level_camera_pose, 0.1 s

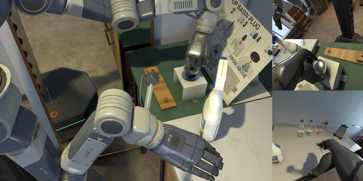R 106 595 353, 27 93 25, 89 -14 -44, 96, tips 15 -12 123, 21 106 124, 4 106 125, -13 107 122, -28 104 102. L 177 747 803, 1 100 0, 42 0 91, 33, tips 16 -14 124, 15 -79 126, 6 -45 63, -10 -42 56, -22 -42 51. Base. Camera 866, -3 73 68, 100 4 0
R527649338527593525589486456096t500500500i500500500m500500500r500500500l500500500 L544687451501600500542500591033t500500500i500500500m500500500r500500500l500500500 B500500500

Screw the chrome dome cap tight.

L544687451500600500544500590017t500484498i502516498
